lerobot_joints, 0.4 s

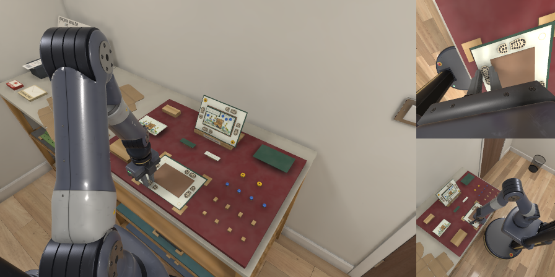R joints -35 46 107 0 27 -55, 362 214 40, 0 0 -100, 100 -1 0, 18. Torso joints 545. Base. Camera 61 -285 764, 58 43 -69, 59 -81 -1
{"j1.pos": -35.1, "j2.pos": 45.8, "j3.pos": 106.8, "j4.pos": 0.2, "j5.pos": 27.2, "j6.pos": -54.6, "grip.pos": 16, "t1.pos": 545.4, "forward.pos": 0.0, "left.pos": 0.0, "turn_left.pos": 0.0}

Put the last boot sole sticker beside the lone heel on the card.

{"j1.pos": -35.2, "j2.pos": 46.4, "j3.pos": 106.7, "j4.pos": 0.2, "j5.pos": 26.7, "j6.pos": -54.6, "grip.pos": 12, "t1.pos": 545.4, "forward.pos": 0.0, "left.pos": 0.2, "turn_left.pos": 0.0}
